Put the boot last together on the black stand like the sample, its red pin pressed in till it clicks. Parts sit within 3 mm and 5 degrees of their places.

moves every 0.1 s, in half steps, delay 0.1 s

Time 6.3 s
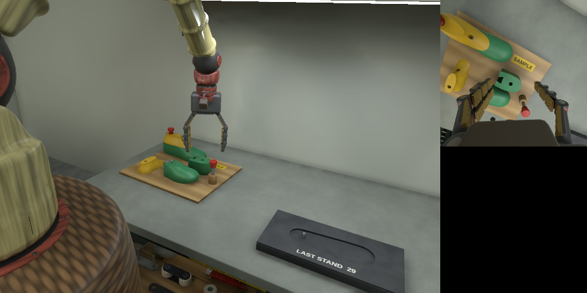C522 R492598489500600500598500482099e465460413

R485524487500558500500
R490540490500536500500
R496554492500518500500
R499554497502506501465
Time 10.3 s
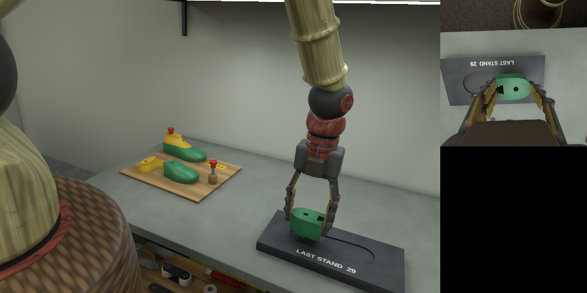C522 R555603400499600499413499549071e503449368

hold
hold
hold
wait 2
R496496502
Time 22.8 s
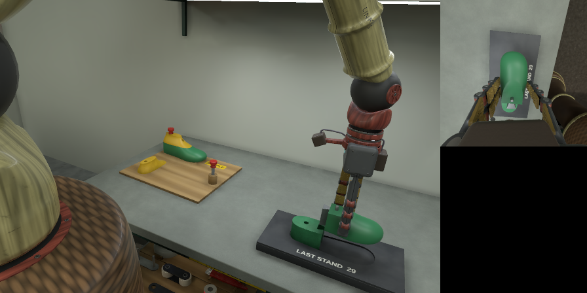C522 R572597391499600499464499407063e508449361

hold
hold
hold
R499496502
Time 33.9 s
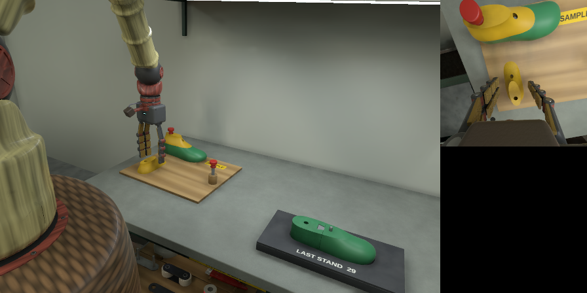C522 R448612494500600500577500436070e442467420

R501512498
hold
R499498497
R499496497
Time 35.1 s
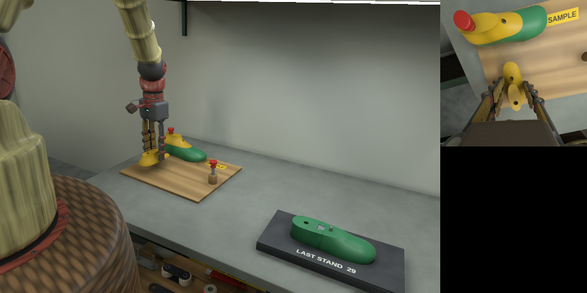C522 R454601489500600501571501430045e445456414

R596428415497536501500
R602456410497538501500
R606482408497540501500
R605492409498540499500
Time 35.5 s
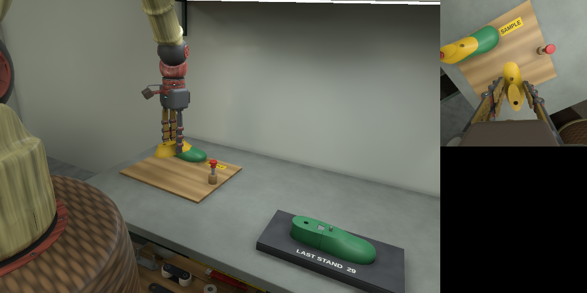C522 R472591474499600501554501416045e452446404

R606496408498540499500
R604496406499538497500
R604496406498538499500
R604498406498540499500
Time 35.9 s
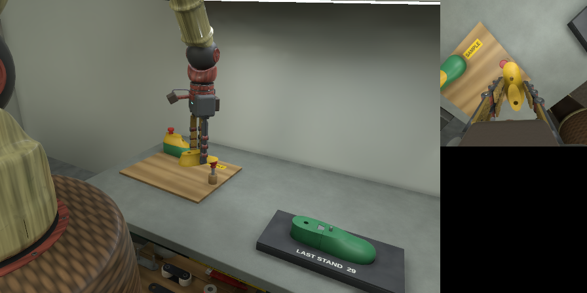C522 R493591456499600501529501404045e463441394

R608498409498540499500
R606498408498540499500
R605496409498540499500
R606496408498540499500
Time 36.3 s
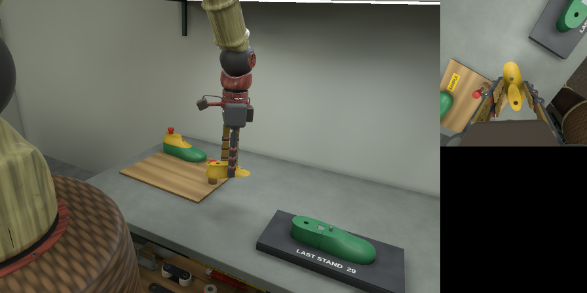C522 R517590436499600501498501400045e477439383

R604498406498540499500
R606498408499538497500
R606498408498540496500
R606498408498540499500
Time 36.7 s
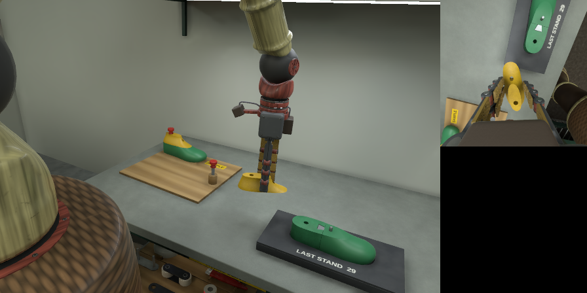C522 R535590420500600501474501403045e486439376

R605500409498540499500
R603502413498538499500
R589512422498534499500
R573520436498526499500
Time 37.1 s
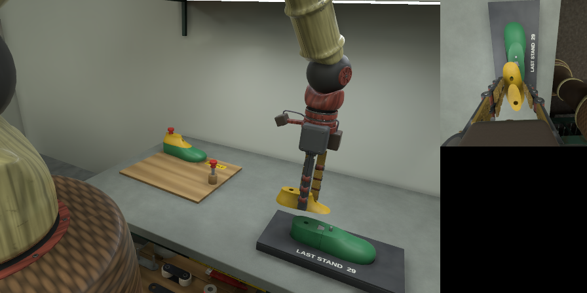C522 R558591401499600501447500415045e499443365

R545524458499516497500
R523516480499510497500
R506506494
hold
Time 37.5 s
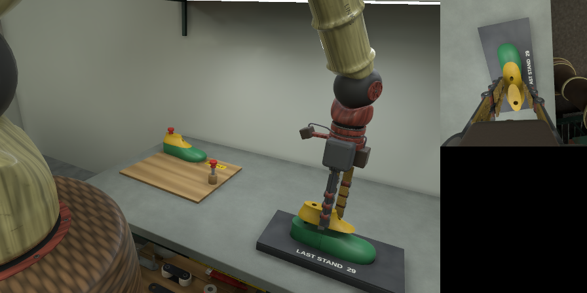C522 R565595395500600501440500420045e504447362

hold
hold
hold
hold
hold
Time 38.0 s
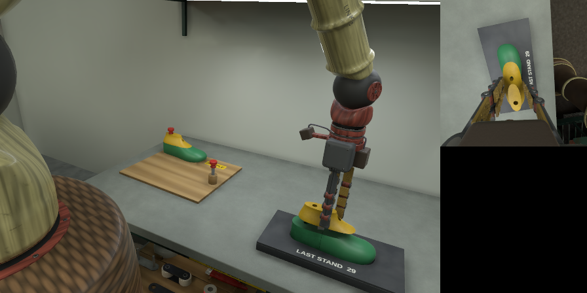C522 R565596395500600500440500420045e504447362

R494496501
R493496503
hold
hold
hold
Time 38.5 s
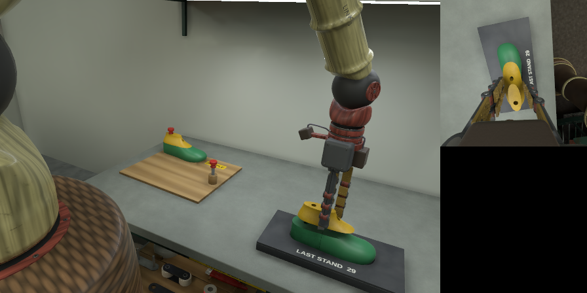C522 R565596396500600500440500420045e504447363

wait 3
R496498499
R492500502500498500500
R489500505
R488500507497498501500
R491502503
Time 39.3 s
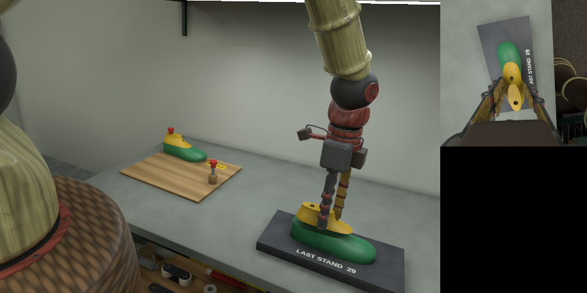C522 R564596396500600500440500420045e504447364

R493504503500498500500
R497506501
R498506499
R497508498
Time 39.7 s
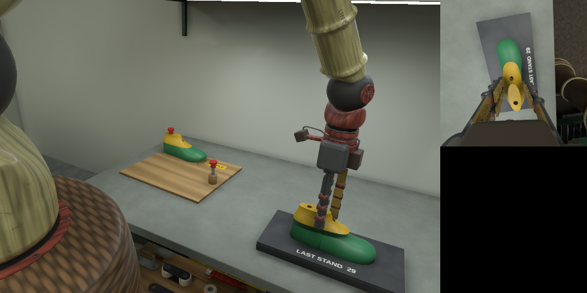C522 R563598397500600500441500419045e504448364

R498508499
R498508499
R499506502
R497506501
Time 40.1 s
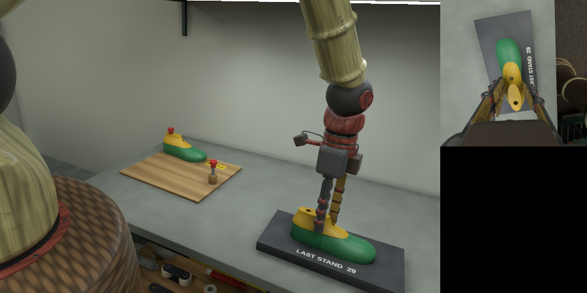C522 R563600397500600500441500419045e505450365

R498510499
R498496499
hold
hold
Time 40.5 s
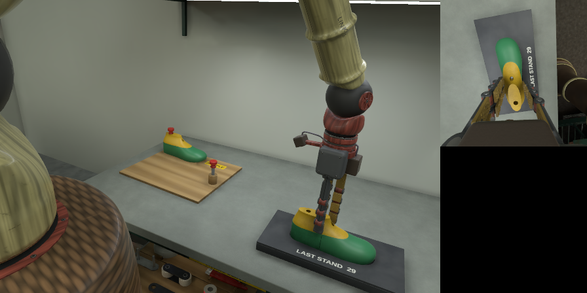C522 R563600397500600500441500419045e505450365

hold
hold
hold
R498496499500500500523
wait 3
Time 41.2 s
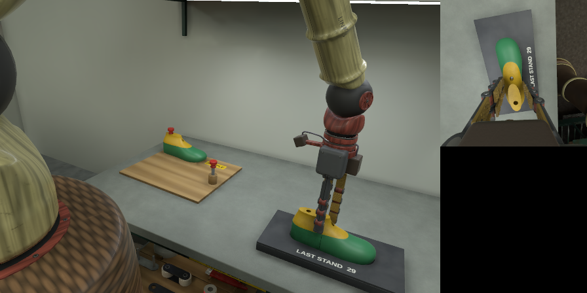C522 R563600397500600500441500419046e505450365

hold
hold
hold
hold
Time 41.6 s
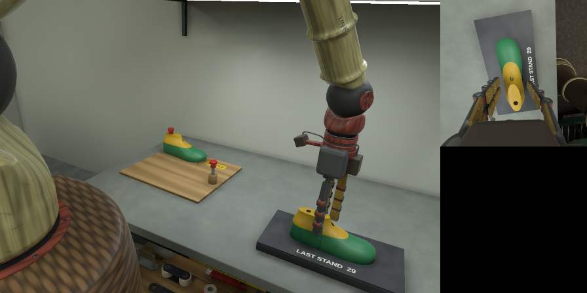C522 R563600397500600500441500419068e505450365

R496494499
R496486499
R491470506
R483448518
